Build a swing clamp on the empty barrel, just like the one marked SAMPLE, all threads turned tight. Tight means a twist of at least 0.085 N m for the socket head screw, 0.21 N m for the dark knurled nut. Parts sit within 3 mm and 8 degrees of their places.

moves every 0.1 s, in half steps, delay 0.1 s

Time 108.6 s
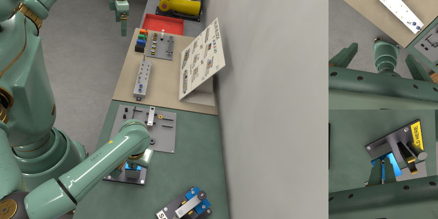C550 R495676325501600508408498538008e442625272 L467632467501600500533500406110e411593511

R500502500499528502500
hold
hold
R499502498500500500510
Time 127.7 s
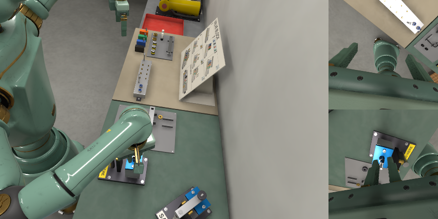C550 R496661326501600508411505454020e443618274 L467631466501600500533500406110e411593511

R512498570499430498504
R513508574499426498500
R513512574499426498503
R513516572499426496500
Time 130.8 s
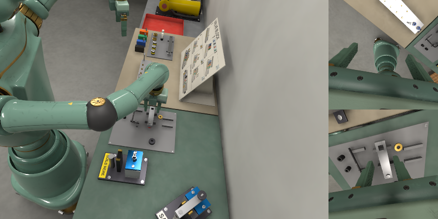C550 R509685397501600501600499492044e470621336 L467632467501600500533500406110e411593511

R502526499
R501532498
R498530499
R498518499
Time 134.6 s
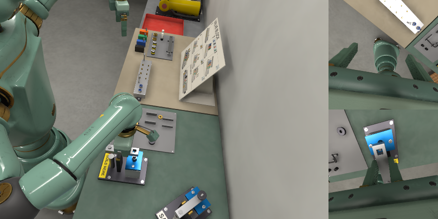C550 R489664332501600500492500400024e444613275 L467632467501600500533500406110e411593511

R498514499
hold
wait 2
R500502500
R500508500
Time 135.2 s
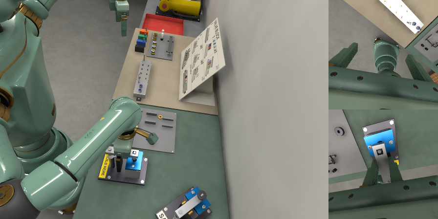C550 R489666332501600500492500400024e444615275 L467632467501600500533500406110e411593511

R500510500
R498510499501500498500
R498510499
R498510501
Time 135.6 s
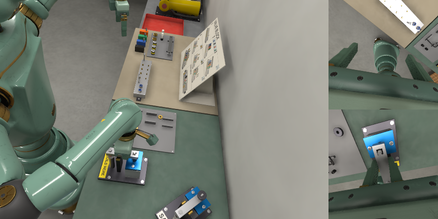C550 R489668332502600500492500400024e444616275 L467632467500600500533500406110e411593511

R500510500
R500510500
R498508499
R498504499
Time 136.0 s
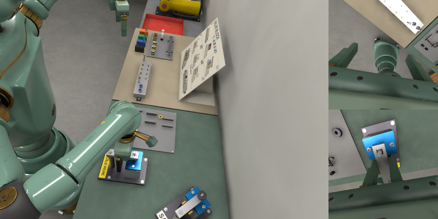C550 R489671332502600500492500400024e444617274 L467632467501600500533500406110e411593511

R498498499
hold
hold
hold
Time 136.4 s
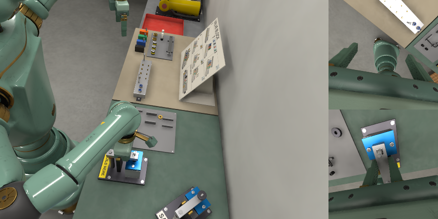C550 R489671332502600500492500400024e444617274 L467632467500600500533500406110e411593511

hold
hold
R500498500500500500513
hold
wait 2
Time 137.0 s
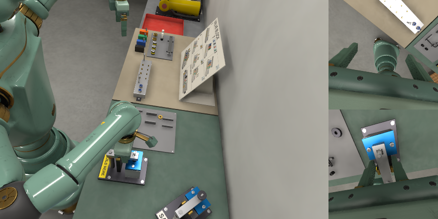C550 R489671332502600500492500400037e444617274 L467632467501600500533500406110e411593511

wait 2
R498482499
R499460502
R504442509
R510440524
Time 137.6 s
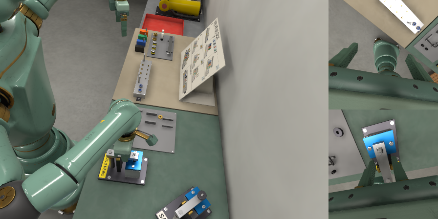C550 R489667332502600500492500400037e444615275 L467632466500600500533500406110e411593511

R524466550500504500500
R536498574500508500497
R542522588500510500500
R543532591500510500500
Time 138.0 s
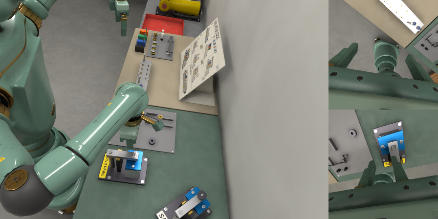C550 R493660342502600500489500401034e451611283 L467631466501600500533500406110e411593511

R542538588501510498500
R541542586501510498500
R541544586501510498500
R543544586502510499500
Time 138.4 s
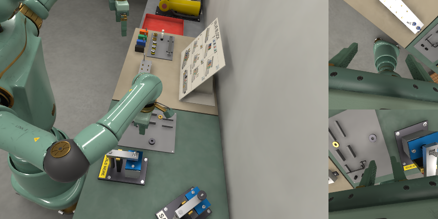C550 R503668360501600499482500402034e462614300 L467631466501600500533500406110e411593511

R543544586502510499500
R543544586501508498500
R543544586501508496500
R541544586501510496500
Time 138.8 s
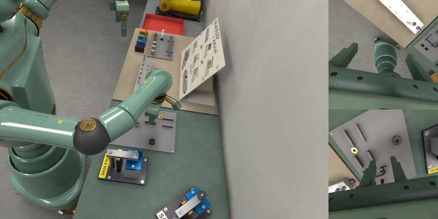C550 R512677379501600500475500403034e469620320 L467632466501600500533500406110e411593511

R538544579502510499500
R535544570501508498500
R521540543
R509534519
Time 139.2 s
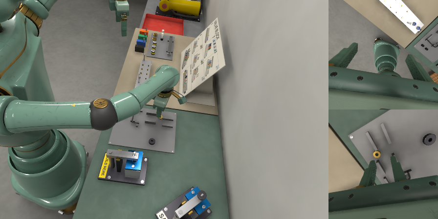C550 R520687397501600500469500405034e469628346 L467632467501600500533500406110e411593511

R504520501
R501508498
hold
hold
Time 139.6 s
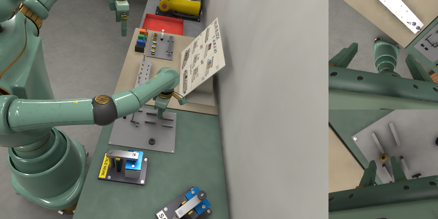C550 R521691398501600500469500405034e469629346 L467631466501600500533500406110e411593511

R502514499502502501500
R504528499501502502500
R502534499
R500530500
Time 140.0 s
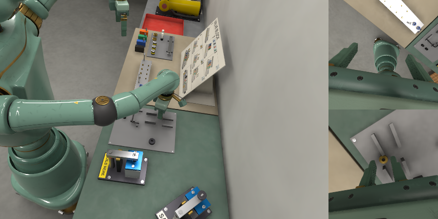C550 R521694398501600501468501405034e469631347 L467632466501600500533500406110e411593511

R498516499
R498504499
hold
R500500500502500501467
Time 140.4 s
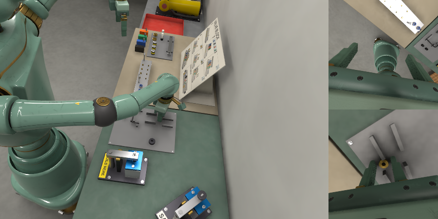C550 R521698398501600500468501405034e469634348 L467632467501600500533500406110e411593511

hold
hold
hold
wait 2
R498480499
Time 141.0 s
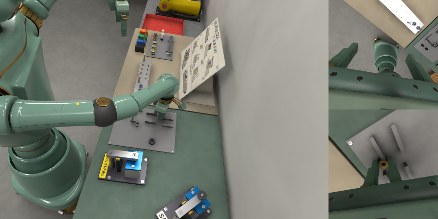C550 R522698398500600501468501405021e469634348 L467632467501600500533500406110e411593511

R497460495
R489446474
R480442451
R474444429
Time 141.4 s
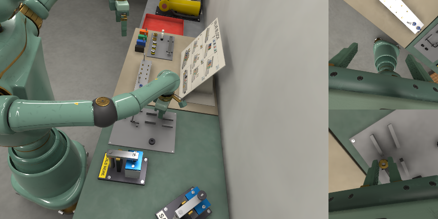C550 R521692396501600501468501405021e470630343 L467632467501600500533500406110e411593511

R469448417
R467450410
R465448409
R465448409
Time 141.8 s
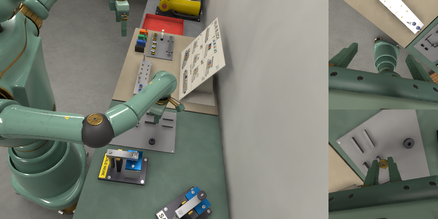C550 R515681380501600502468502405021e470622322 L467632467500600500533500406110e411593511

R464450411
R466450412
R466450412
R467450410
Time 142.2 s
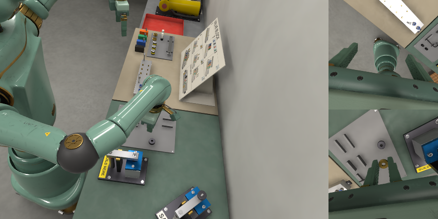C550 R508670361501600502468502405021e464616302 L467632467500600500533500406110e411593511

R467450410
R467450410
R466454414
R472476430
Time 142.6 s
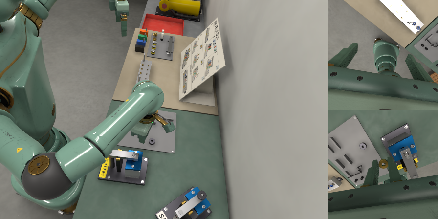C550 R501660342501600502468502405021e454611287 L467632467500600500533500406110e411593511

R480504451
R490526475
R496532491
R498522499
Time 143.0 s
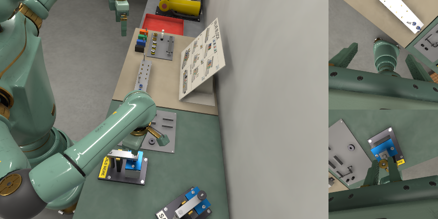C550 R497659331501600501468501405021e447612279 L467632466501600500533500406110e411593511

hold
hold
hold
R500500500
R498506499
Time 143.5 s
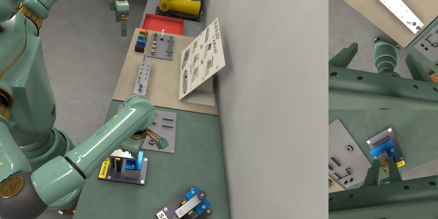C550 R497662331500600501468501405021e447613278 L467631467501600500533500406110e411593511

R496510499
R496510499
R498510501
R498510501
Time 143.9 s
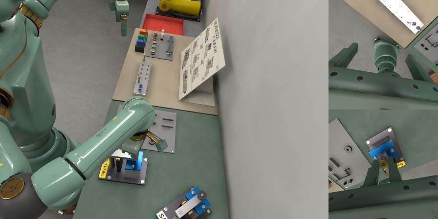C550 R497664331501600501468501405021e447614278 L467632466501600500533500406110e411593511

R498510499
R498510499
R500512500
R500512500
